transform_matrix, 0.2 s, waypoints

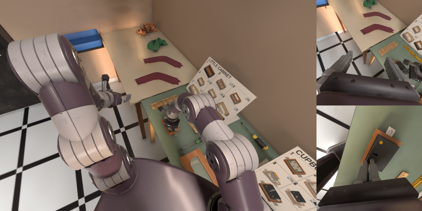R 432 82 53, 0 0 -100, 98 -18 0, 8. L 396 367 311, 75 7 -66, 5 -100 -5, 94. Base. Camera 12 26 862, 56 19 -81, 32 -95 0
right matrix: 0.179 0.984 -0.002 0.432 0.984 -0.179 0.001 0.082 0.000 -0.002 -1.000 0.053; gripper: 0.008
left matrix: 0.660 0.048 0.750 0.396 -0.008 -0.997 0.070 0.367 0.751 -0.053 -0.658 0.311; gripper: 0.094
base: 0.000 0.000 0.000

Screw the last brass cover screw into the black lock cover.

right matrix: 0.578 0.816 -0.003 0.433 0.816 -0.578 0.000 0.081 -0.001 -0.003 -1.000 0.053; gripper: 0.023
left matrix: 0.659 0.048 0.750 0.396 -0.009 -0.997 0.071 0.366 0.752 -0.054 -0.657 0.311
